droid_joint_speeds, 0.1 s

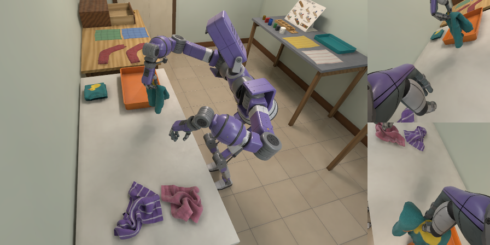R joints 139 29 -86 78 100 -95 12, 544 -107 264, -36 -29 -89, 69 55 -46, 1, tips 13 31 124, 20 46 124, 3 48 126, -12 47 122. L joints 118 76 -67 112 98 -71 -3, 490 268 223, 0 0 -100, -76 65 0, 21, tips 15 -29 124, 21 -65 125, 4 -65 125, -13 -65 122. Torso joints 342. Base. Camera 714 931 1034, -23 -66 -71, -96 28 5

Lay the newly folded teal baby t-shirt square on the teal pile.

[0.03, 0.06, -0.02, -0.04, -0.07, -0.04, 0.52, 1.00, 0.000, 0.000, 0.000, 0.000, 0.000, 0.000, 0.000, 0.000, 0.000, 0.000, 0.000, 0.000, 0.00, 0.00, 0.00, 0.00, 0.00, 0.00, 0.00, 0.78, 0.000, 0.000, 0.000, 0.000, 0.000, 0.000, 0.000, 0.000, 0.000, 0.000, 0.000, 0.000, 0.000, 0.000, 0.000, 0.00]
